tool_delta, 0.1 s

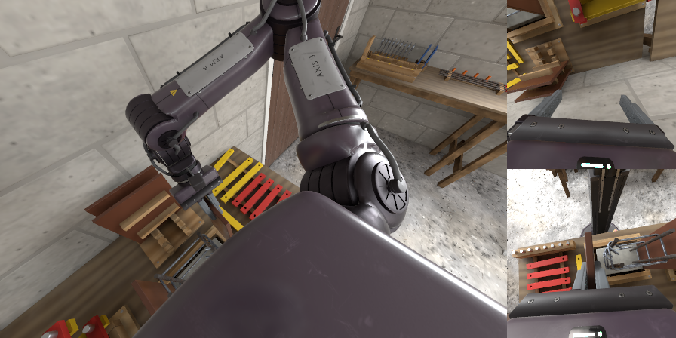R -103 440 181, 35 87 -35, -70 0 -71, 12. L -557 321 17, -13 97 22, -86 0 -51, 110. Base. Camera 756, 0 80 60, 100 0 0

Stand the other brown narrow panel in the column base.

R516506516503501493488 L500500500500500500500 B500500500
